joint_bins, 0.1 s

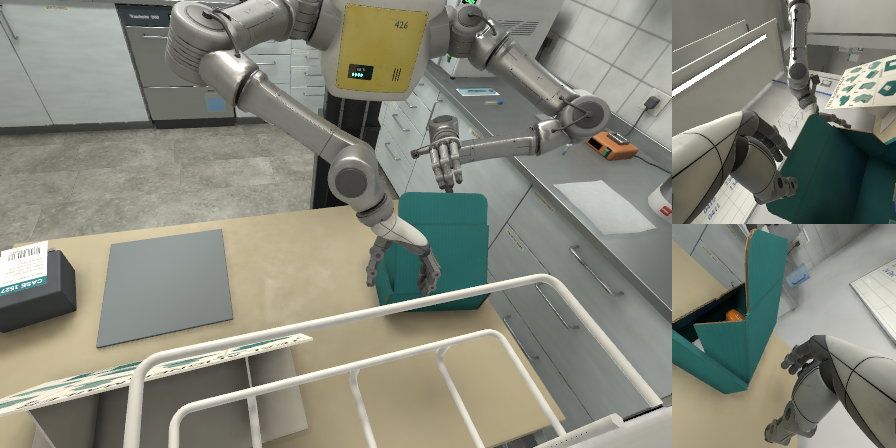R joints 87 48 -94 99 77 -27 -11, 731 -46 149, 37 -3 -93, 15 99 3, 82, tips 11 2 134, 25 100 135, 7 99 135, -11 100 131. L joints 61 55 -105 134 -54 -89 82, 531 102 216, 92 3 -38, -33 54 -77, 31, tips 15 -27 134, 24 -75 135, 7 -75 135, -11 -75 131. Torso joints 805. Base. Camera 1089 -269 686, -68 16 -72, 11 99 12

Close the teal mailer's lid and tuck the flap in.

127 115 134 111 146 120 117 200 128 128 128 128 128 128 128 128 128 128 128 128 125 115 137 126 131 116 132 78 128 128 128 128 128 128 128 128 128 128 128 128 128 128 128 128
